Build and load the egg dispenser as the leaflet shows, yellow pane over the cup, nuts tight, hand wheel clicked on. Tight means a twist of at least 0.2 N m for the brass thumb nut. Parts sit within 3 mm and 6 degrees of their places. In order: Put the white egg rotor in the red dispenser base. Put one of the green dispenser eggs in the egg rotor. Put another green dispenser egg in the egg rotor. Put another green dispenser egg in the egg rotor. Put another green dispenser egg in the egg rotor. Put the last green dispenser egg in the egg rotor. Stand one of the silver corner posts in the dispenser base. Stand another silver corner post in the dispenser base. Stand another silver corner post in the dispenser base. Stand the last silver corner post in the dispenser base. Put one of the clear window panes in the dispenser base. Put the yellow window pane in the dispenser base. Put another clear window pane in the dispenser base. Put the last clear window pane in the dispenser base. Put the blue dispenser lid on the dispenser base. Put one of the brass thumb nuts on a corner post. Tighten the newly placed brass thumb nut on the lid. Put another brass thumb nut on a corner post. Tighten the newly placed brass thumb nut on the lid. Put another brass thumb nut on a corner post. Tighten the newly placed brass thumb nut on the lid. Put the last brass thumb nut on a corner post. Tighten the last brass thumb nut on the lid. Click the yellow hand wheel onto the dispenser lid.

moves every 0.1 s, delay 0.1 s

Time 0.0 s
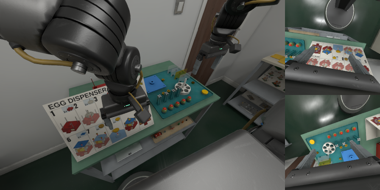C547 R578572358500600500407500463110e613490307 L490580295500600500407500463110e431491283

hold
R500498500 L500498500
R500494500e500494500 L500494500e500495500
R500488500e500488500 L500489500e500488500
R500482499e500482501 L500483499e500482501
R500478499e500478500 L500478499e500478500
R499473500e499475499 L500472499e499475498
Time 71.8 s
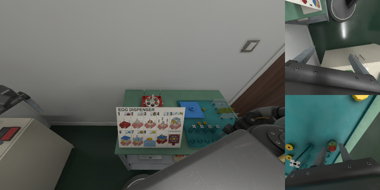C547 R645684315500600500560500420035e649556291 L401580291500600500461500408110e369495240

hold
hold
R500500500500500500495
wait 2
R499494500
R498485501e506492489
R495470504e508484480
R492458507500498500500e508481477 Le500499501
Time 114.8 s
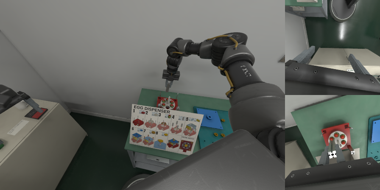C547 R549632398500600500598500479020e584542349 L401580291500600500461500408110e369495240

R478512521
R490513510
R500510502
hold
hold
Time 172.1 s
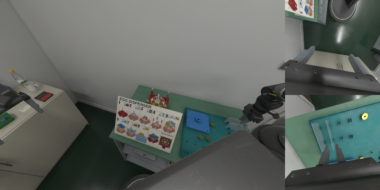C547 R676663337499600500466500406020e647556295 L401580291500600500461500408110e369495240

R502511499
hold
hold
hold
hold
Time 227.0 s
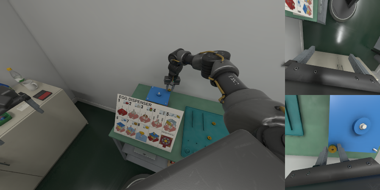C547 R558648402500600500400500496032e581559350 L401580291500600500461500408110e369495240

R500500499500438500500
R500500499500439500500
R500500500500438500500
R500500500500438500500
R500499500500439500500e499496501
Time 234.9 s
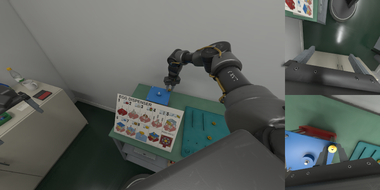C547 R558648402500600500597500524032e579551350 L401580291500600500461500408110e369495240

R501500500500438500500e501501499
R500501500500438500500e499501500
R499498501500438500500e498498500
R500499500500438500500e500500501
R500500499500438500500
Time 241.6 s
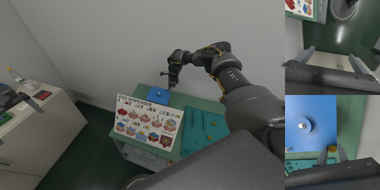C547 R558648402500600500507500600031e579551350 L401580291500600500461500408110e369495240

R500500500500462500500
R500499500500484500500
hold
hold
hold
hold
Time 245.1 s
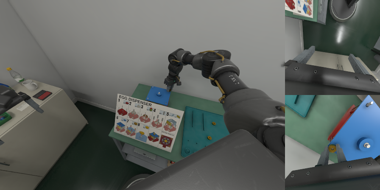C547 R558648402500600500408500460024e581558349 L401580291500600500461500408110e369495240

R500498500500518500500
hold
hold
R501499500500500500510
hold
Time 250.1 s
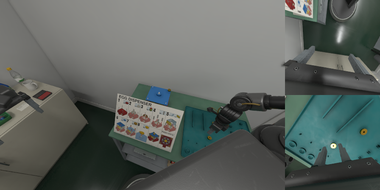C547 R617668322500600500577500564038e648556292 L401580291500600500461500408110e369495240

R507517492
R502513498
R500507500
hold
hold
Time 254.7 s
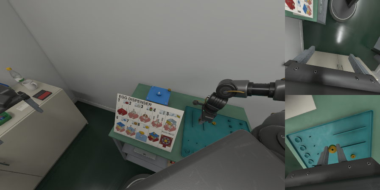C547 R599656338500600500535500594025e641556307 L401580291500600500461500408110e369495240

R463464528500479500500
R459473529500480500500
R453480531499480500500e462490542
R448487532499480500500e455483545
R446490532500480500500e449477543
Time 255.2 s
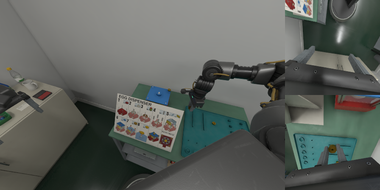C547 R580641353500600500501500600025e628553323 L401580291500600500461500408110e369495240

R446492530501480500500e447480538
R445491528501479500500e448486533
R445492525501479500500
R443492524500480500500
R442492523500480500500e440488523
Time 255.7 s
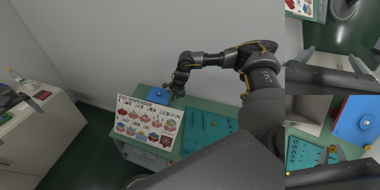C547 R554637367500600500466500594025e603545342 L401580291500600500461500408110e369495240

R442493521500480500500e441484518
R441492520501479501500
R441493517501480500500
R449496514501482500500
R459503510500485500500
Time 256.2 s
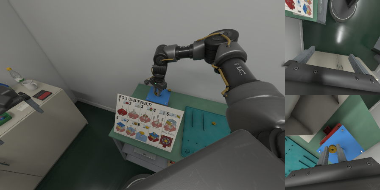C547 R528634377500600500439500579025e574540350 L401580291500600500461500408110e369495240

R476510507500491501500
R489513504
R498511501
R500504500500500500500
hold
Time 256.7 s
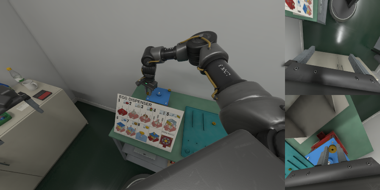C547 R513637381500600500426500567025e561543352 L401580291500600500461500408110e369495240

hold
hold
hold
hold
hold
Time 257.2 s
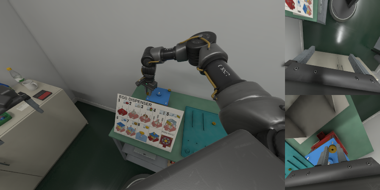C547 R513637381500600500426500567025e560543352 L401580291500600500461500408110e369495240

hold
hold
hold
R501500500
hold
hold
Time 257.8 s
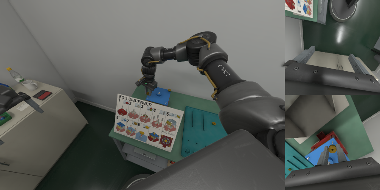C547 R513637381500600500426500567025e560543352 L401580291500600500461500408110e369495240

hold
R500504499500497500500
R500509499500495500500
R500516499500495500500
R500520500500496500500
R501519500
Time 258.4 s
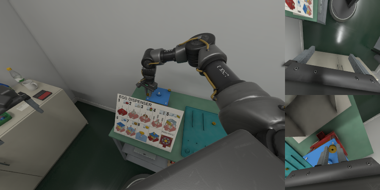C547 R513640381500600500423500564025e560545352 L401580291500600500461500408110e369495240

R500515500
R500510500
R500509500
hold
hold
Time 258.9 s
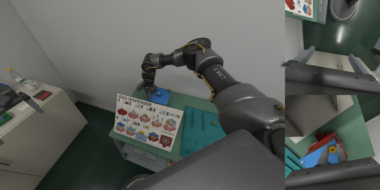C547 R513646382500600500422500562025e559549353 L401580291500600500461500408110e369495241

R499507500
hold
hold
R501499499501523500500
R501499499501546500500
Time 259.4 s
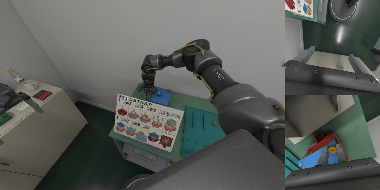C547 R513648381500600499422501562025e559550352 L401580291500600500461500408110e369495240

R501500499500560500500
R500500500499561500500
R500500500500562500500
R501499499500561500500e503505500
R501499500501561500500e502500500
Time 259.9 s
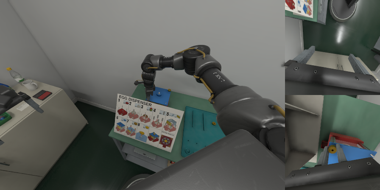C547 R513648381500600500501500600025e560555352 L401580291500600500461500408110e369495240

R501500500500562500500e499497501
R500500500500562500500
R500500500500561500500e501500499
R500500500500561500500e500499500
R501500500500562499500e498498500
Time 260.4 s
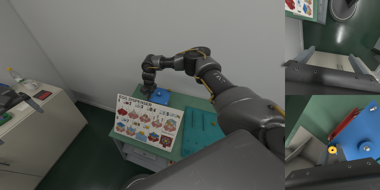C547 R513648381500600500587500549025e561556352 L401580291500600500461500408110e369495240

R501500500500562499500e498498500
R501499500500562500500
R501500500500562500500e501500500
R501500500500562500500
R501500500500562499500e498499500
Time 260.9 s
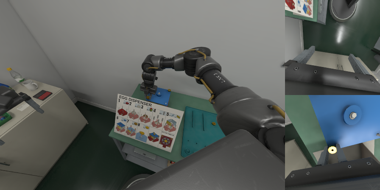C547 R513649381499600500586500450024e562556352 L401581291500600500461500408110e369495240

R501499499500562499500e499499500
R501500499500561500500e499496501
R501500500500561500500
R501500500500562500500e499498500
R501500499500561500500e498497501
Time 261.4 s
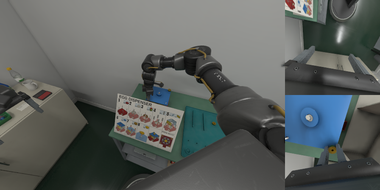C547 R513648381500600500500500400024e562556352 L401580291500600500461500408110e369495240

R501499500500562500500
R501499500500562500500e501502500
R500500499500562500500e500502500
R501500500500557500510
R501500500500538500508
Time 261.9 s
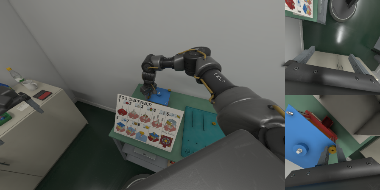C547 R513648381500600500413500451024e561556352 L401580291500600500461500408110e369495240

R501500500500512500500
R500499500500479500500e497492501
R499499500500455500500
R499499500500441500500
R500500500500438500500
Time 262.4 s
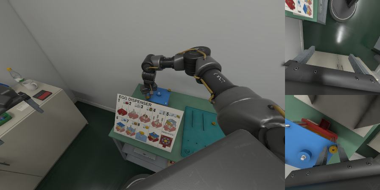C547 R513648381500600500411500455032e561555352 L401580291500600500461500408110e369495240

R500500500500438500500e495485501
R500500500500438500500
R500499500500438500500
R500499500500438500500
R500500500500438500500
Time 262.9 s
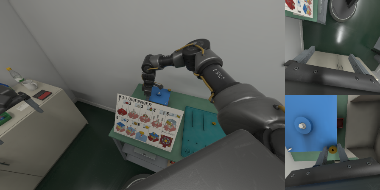C547 R513648381500600500494500400032e559549352 L401580291500600500461500408110e369495240

R500500500500438500500e497492500
R500500500500438500500e499498500
R500500499500439500500e501503500
R501500500500438500500
R501499500500439500500e501501500
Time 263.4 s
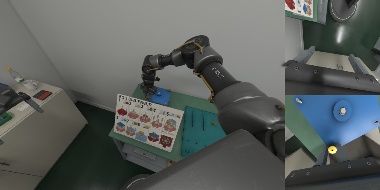C547 R513648381500600500584500445032e557547352 L401580291500600500461500408110e369495240

R500500500500439500500
R500500499500439500500e500500500
R500500500500438500500e500500500
R500500500500438500500e500501500
R500500500500438500500e500502500
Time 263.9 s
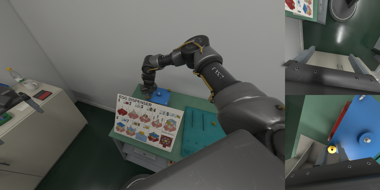C547 R513648381500600500590500545032e557546352 L401580291500600500461500408110e369495240

R500499500500438500500e500501500
R500500500500438500500
R500500500500438500500e500500500
R500500500500438500500
R500500500500438500500e501502500
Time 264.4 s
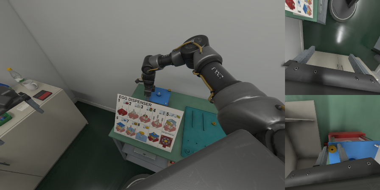C547 R513649381500600500506500600032e557546352 L401580291500600500461500408110e369495240

R500499500500438500500
R500500499499443500486
R500500500499461500500
R500500500
hold
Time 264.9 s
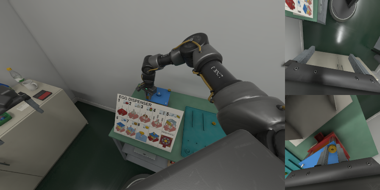C547 R513648381500600500423500564025e555544352 L401580291500600500461500408110e369495240

hold
R501500499500500500492
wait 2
R501500499500523500500
R501500499500547500500
R500500499500560500500
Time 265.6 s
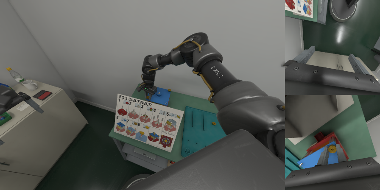C547 R513648381500600500422500563025e556545352 L401580291500600500461500408110e369495240

R500500500500562500500
R500500500500562500500
R500500500500563500500
R500499500500561500500
R500499500500562500500
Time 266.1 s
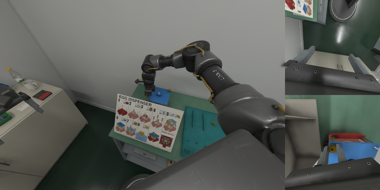C547 R513648381500600500522500598025e559552352 L401580291500600500461500408110e369495240

R500499501501561500500
R500499501501561500500e502505500
R501499501500562500500e500501501
R501499501500562500500e499496501
R501499501500563499500
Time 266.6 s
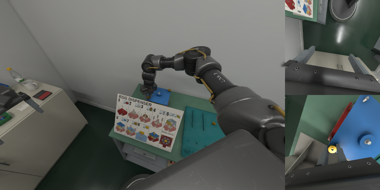C547 R513648381500600500591500541025e561556352 L401580291500600500461500408110e369495240

R501499501500562499500e499498499
R501499501500562500500e499498501
R501499501501561500500e499496501
R502499501500562499500
R502499501500562499500e500499499
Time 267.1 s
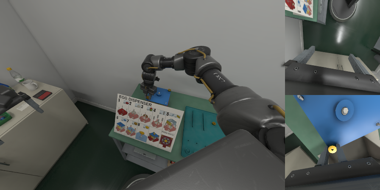C547 R513649381499600500574500433025e561556352 L401580291500600500461500408110e369495240

R502499501500561500500e500497501
R502499501500562499500e498497500
R502499500500562499500e499500500
R502499500500562499500e499500500
R502499500500562500500e500498501
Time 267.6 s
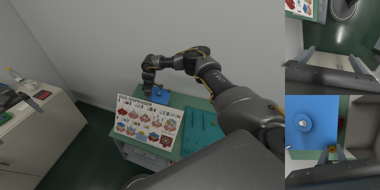C547 R513648381500600500479500402025e561556352 L401580291500600500461500408110e369495240

R502499500500562500500e500498501
R502499500500562499500e500499499
R502499499500558499510
R502499499500538500506
R501499499500512500500
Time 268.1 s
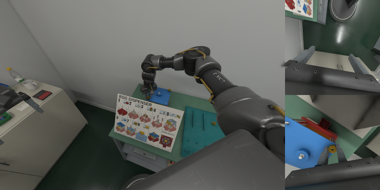C547 R513648381500600500405500469025e561556352 L401580291500600500461500408110e369495240

R500499500500479500500e497491500
R499500500500455500500
R499500500500441500500
R499500499500438500500
R500499500500438500500e494485500
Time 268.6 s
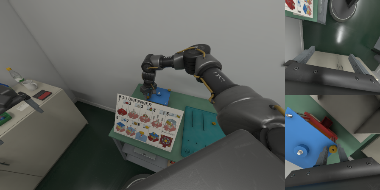C547 R513648381500600500416500446031e560553352 L401580291500600500461500408110e369495240

R501499500500438500500
R501500500500438500500
R500500499500439500500
R500500500500438500500
R500499500500438500500e499496500
